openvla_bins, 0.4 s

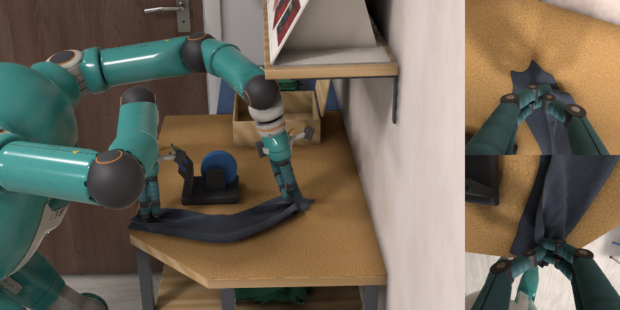R -170 115 1586, 5 91 40, 17 39 -90, 0, tips 0 -3 141, 12 7 145, -12 6 144. L 124 80 1628, 28 88 39, 16 36 -92, 0, tips 0 -5 141, 12 5 142, -12 -3 146. Base. Camera 774, -4 -91 -41

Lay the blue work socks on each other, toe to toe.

128 128 130 128 128 128 0 128 128 128 128 128 128 128 128 128 128 127 130 128 129 127 0 128 128 128 128 128 128 128 128 128 128 128 128
